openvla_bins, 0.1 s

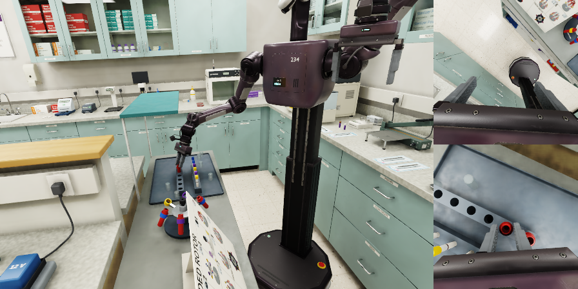R -223 117 1388, -28 96 8, -65 -25 72, 30. L 355 -164 581, 5 93 36, -72 -22 66, 110. Base. Camera 684, -5 -93 -36

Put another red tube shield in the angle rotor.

128 128 128 128 128 128 22 128 128 128 128 128 128 255 128 128 128
